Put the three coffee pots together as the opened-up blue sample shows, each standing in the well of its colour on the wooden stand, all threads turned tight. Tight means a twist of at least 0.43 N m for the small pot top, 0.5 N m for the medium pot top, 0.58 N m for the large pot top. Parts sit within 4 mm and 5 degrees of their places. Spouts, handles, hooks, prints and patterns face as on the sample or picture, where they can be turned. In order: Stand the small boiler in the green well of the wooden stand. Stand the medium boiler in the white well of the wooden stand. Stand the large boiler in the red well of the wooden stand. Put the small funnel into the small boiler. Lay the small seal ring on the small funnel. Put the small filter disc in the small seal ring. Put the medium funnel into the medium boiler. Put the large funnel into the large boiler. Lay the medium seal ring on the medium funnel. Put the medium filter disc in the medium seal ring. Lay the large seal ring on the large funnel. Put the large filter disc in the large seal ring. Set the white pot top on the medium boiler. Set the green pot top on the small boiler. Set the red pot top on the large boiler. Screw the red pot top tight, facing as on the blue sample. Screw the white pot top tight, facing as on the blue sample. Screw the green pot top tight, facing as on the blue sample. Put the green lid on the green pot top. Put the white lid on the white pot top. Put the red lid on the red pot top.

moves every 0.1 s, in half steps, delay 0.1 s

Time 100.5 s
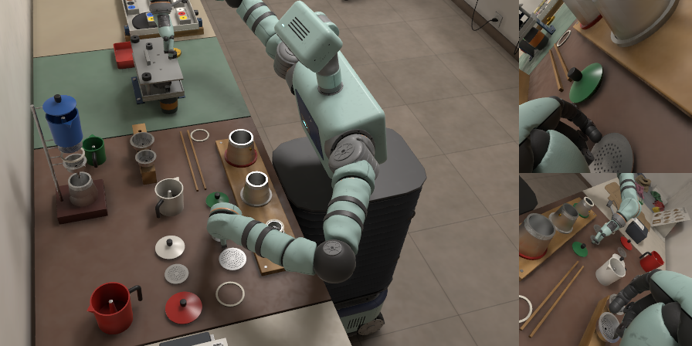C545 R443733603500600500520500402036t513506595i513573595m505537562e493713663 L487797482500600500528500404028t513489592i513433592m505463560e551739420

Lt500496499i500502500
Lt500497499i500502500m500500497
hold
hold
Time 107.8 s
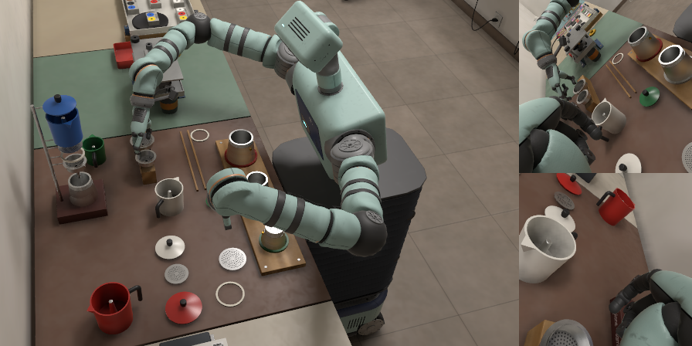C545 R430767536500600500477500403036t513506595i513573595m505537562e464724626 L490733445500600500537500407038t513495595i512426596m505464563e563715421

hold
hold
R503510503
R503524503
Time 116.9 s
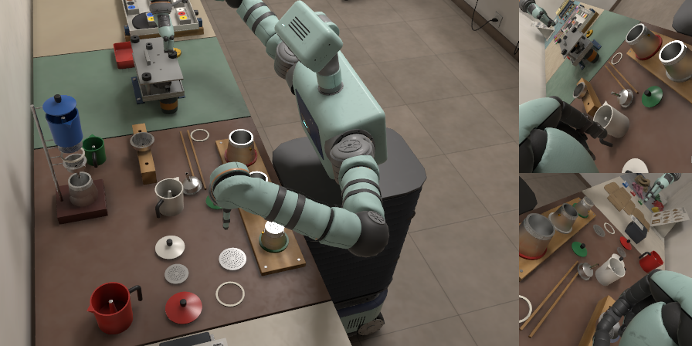C545 R443733603500600500520500402000t514533590i516542591m505537558e493713663 L488736452493600498533500406049t513504605i513420607m505464563e564716421

R502498499 L486534587498508516500t500489501i500508501m500500498
L486538591498510516500t500480501i500518502m500500497
L486538593498510516500t500504499i500495499m500500499
L484538594498508518500t500510499i499491498m500500502
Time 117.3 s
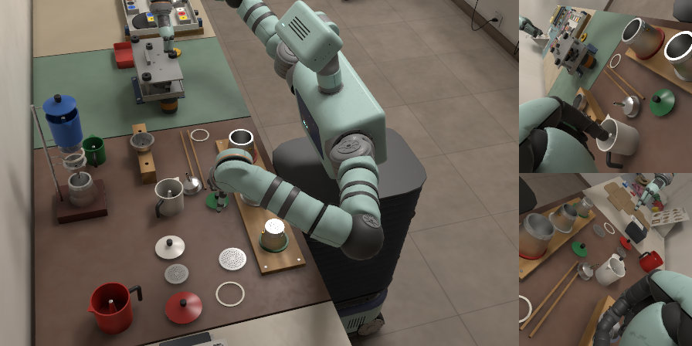C545 R443733603500600500520500402000t514533590i516542591m505537558e493713663 L485744470481598496527501404036t513494606i513427607m505464560e561719421

L484538594500508517500i500489498
L484538594500510517500t500505499
L484538594500510517500e437518514
L486538591500508517500e432520519
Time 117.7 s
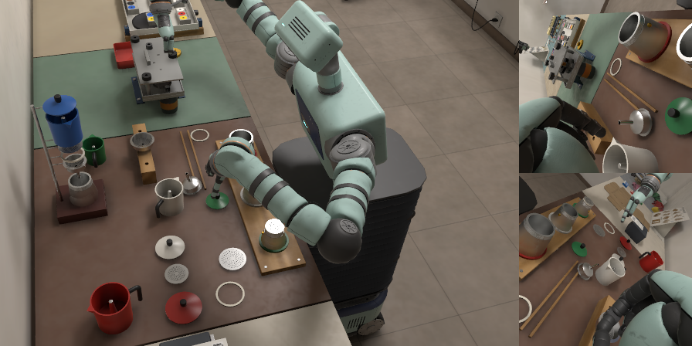C545 R443733603500600500520500402000t514533590i516542591m505537558e493713663 L481753491469595496520502402050t513503605i513418606m505464562e550724422

L486538591500508517500
L484540592500508517500
L485544589500508517500
L488550575500508517500
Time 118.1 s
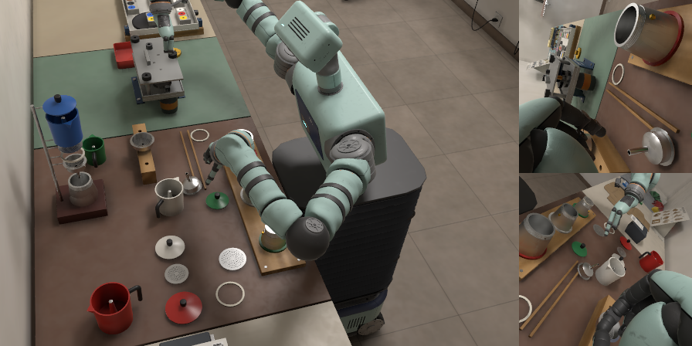C545 R443733603500600500520500402000t514533590i516542591m505537558e493713663 L477762511457590498514504401050t513504605i513418606m505464562e535729427

Rt501503499i501498499 L492556557500508517500
L498556533501510519500
L502550512501510519500
Rt500502499i500498499 L503530501501506513500e506526498
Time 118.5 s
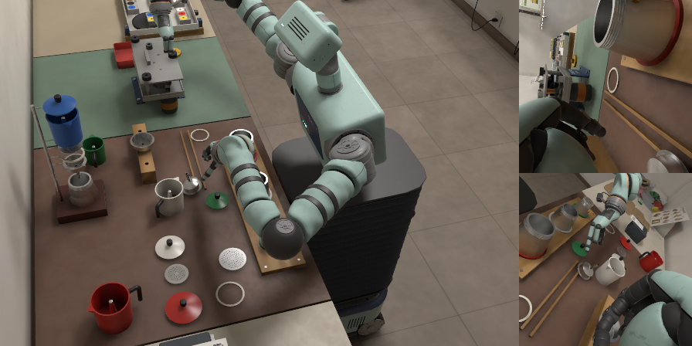C545 R443733604500600500520500402000t515533590i517542591m505537558e493713663 L474774524446584501506505400050t513504605i513418606m505464562e525739433

L502510499e502506499
hold
hold
hold
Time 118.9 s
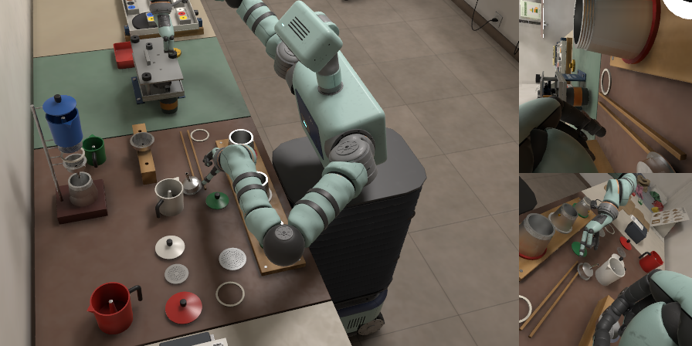C545 R443733603500600500520500402000t514533590i516542591m505537558e493713663 L474779525442581503503506400050t513504605i513418606m505464562e526742433

hold
R504496499t500501499 L503498497
L504498494
hold
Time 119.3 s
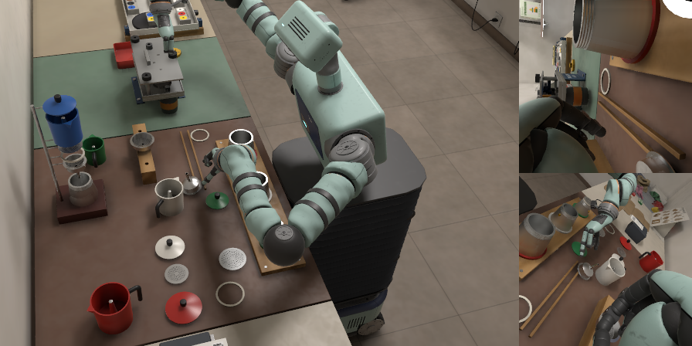C545 R443733604500600500520500402000t514533590i516542591m505537558e493713663 L474779524442581503503506400050t513504605i513418606m505464562e526742432

hold
Ri500499499
hold
L502498499
L491512499502500499500
L478530500504500500500
L468542500504498500500
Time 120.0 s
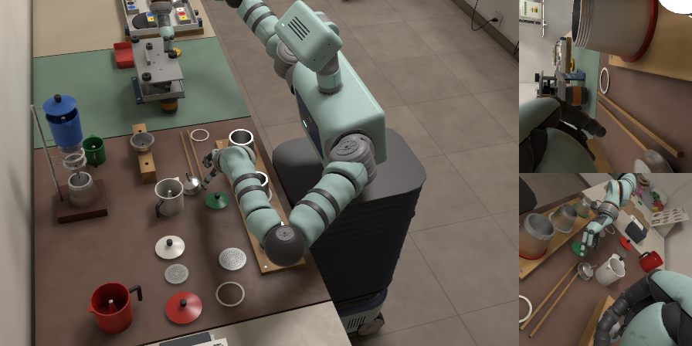C545 R443733604500600500520500402000t514533590i516542591m505536558e493713663 L473780524442581503503506400050t513504605i513418606m505464562e526743432

L463548499504498500500
L470542501503500501500e490526512
L481530501e491514510
Ri500498499 L492514501
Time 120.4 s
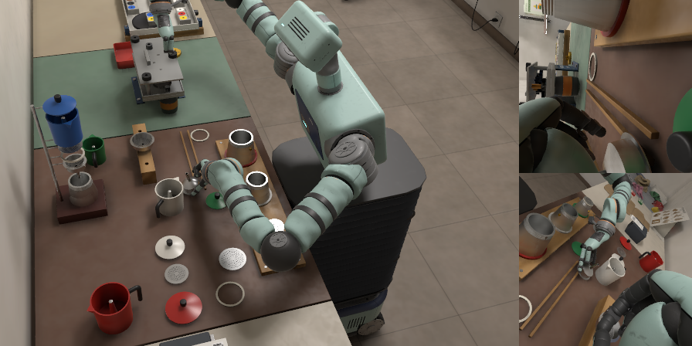C545 R443733603500600500520500402000t514533590i516542591m505536558e493713663 L465790524442581505504509400050t513504605i513418606m505464562e524750435

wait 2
Lt500498500i500501500
Lt500496500i500503500
Lt500496500
Lt500496500i500503500
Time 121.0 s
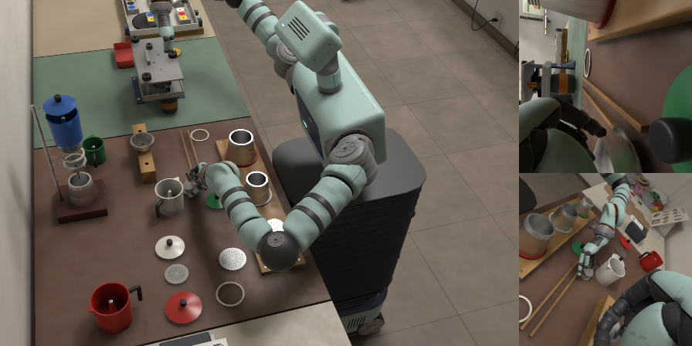C545 R443733604500600500520500402000t514533590i516542591m505536558e493713663 L464792524442581505504509400046t513500605i513420606m505464562e524751435

Lt500496500i500503500
L502498499t500496500
Lt500496500i500503500
Lt500497500
L502496499t500497500i500503500
Lt500497500
Lt500497500i500502500
Lt500497500i500502500
Lt500497500i499502500
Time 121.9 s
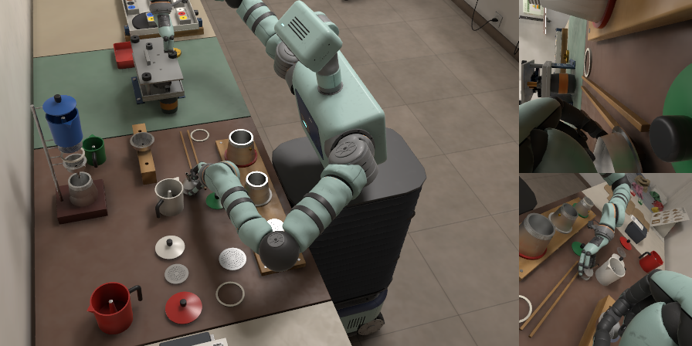C545 R443733604500600500520500402000t514533590i516542591m505536558e493713663 L464792524442581505504509400034t513492605i513427606m505464562e524751435

Lt500497500i499502500
Lt500497500i500502500
Lt500497500
Lt500496500i500502500
Lt500499500i500500499
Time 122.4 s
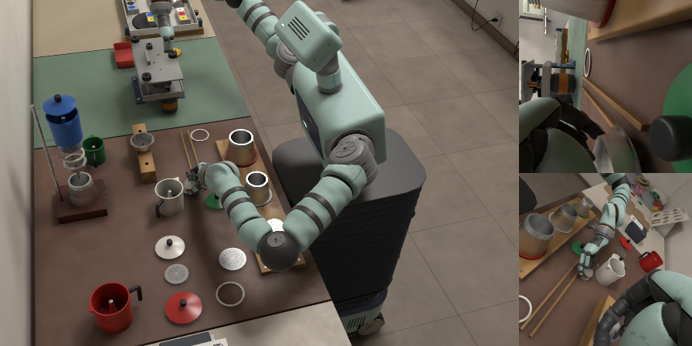C545 R443733604500600500520500402000t514533590i516542591m505536558e493713663 L464792524442581505504509400030t512489605i513429606m505464562e524751435

Lt501492499i501508499m500500498
Lt501485498i501515499m500500497
Lt501482496i501518498
Lt501479496i501520497m500500497
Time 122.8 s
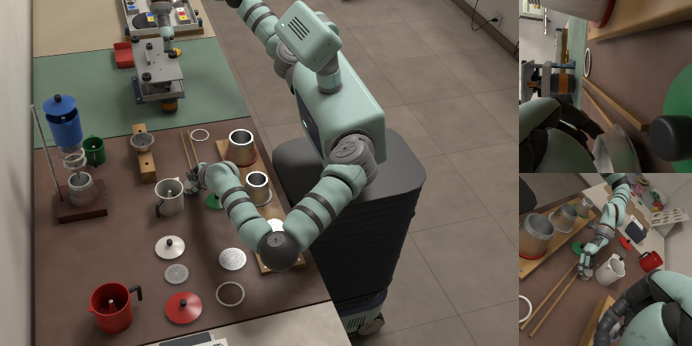C545 R443733604500600500520500402000t514533590i516542591m505536558e493713663 L464792524442581505504509400027t513487605i513430605m505464560e524751435

Li502520497m500500497
hold
Lm500500497
L502492499
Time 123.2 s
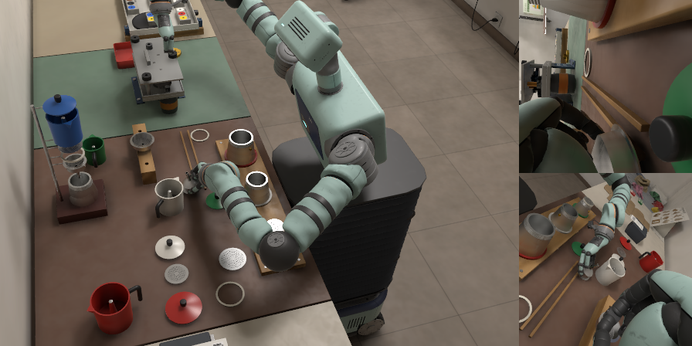C545 R443733604500600500520500402000t514533590i516542591m505536558e493713663 L464792524442581505504509400027t513486605i513430605m505464557e524751435

L502484499
L504470499m500500498
L504454500502500499500
L503446501505496490500
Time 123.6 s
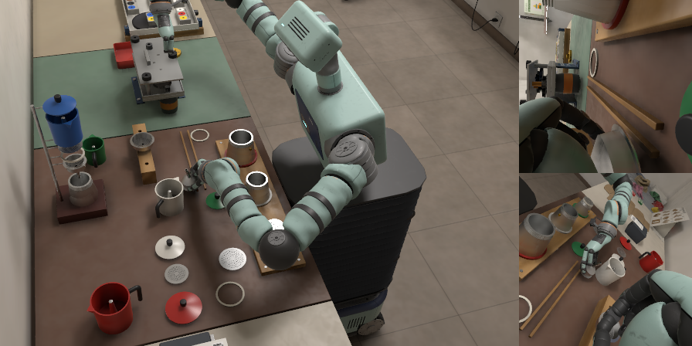C545 R443733604500600500520500402000t514533590i516542591m505536558e493713663 L464788524442581505504509401027t512486605i513430605m506464554e524749435

L500444500509492479500e490460502
L499446498513490473500t502480496m500499499
L499446496515488471500
L500448494516488470500
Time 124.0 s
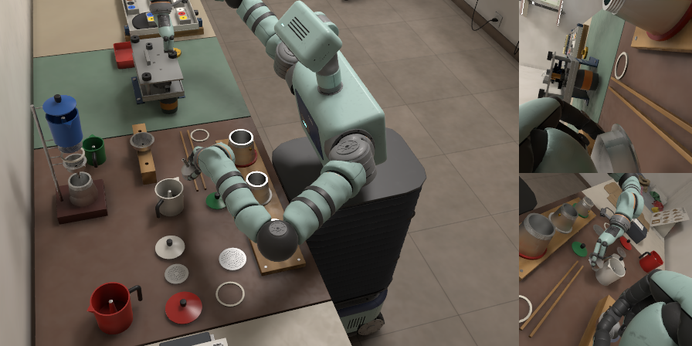C545 R443733604500600500520500402000t514533590i516542591m505536558e493713663 L464776524455589508512515402027t512486605i513430605m506463553e522742435

L502452489516488468500
L505456481516488468500
L508460471516488470500
L511470462516488470500
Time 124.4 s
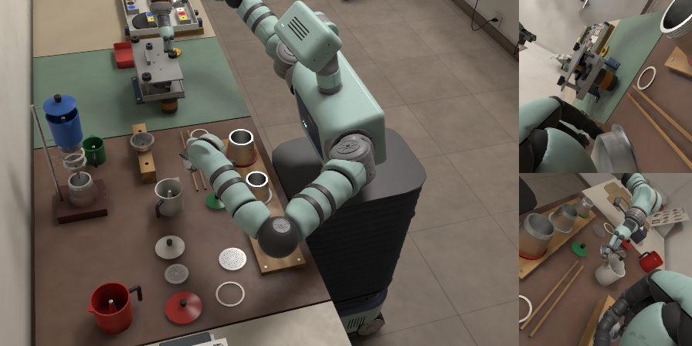C545 R443733604500600500520500402000t514533590i516542591m505536558e493713663 L465767521477596516526522406027t513486605i513430605m506463553e522738435

L513480456516488468500
L513490455516488468500
L514496454516488468500
L514498454516488468500
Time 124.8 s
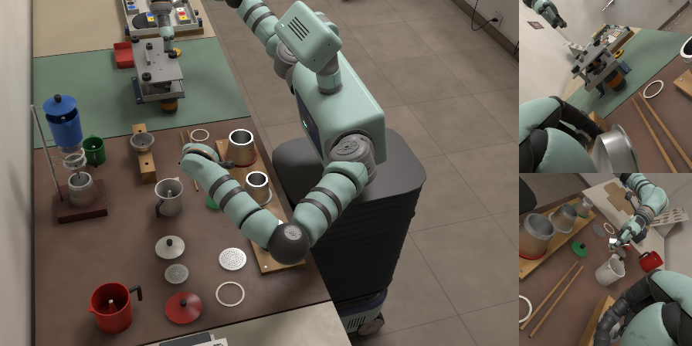C545 R443733604500600500520500402000t514533590i516542591m505536558e493713663 L468763512499596527541525412027t513486605i513430605m506463553e528738431

L514500454516488468500
L514500452516488468500
L516500451514488469500
L516500453514488469500
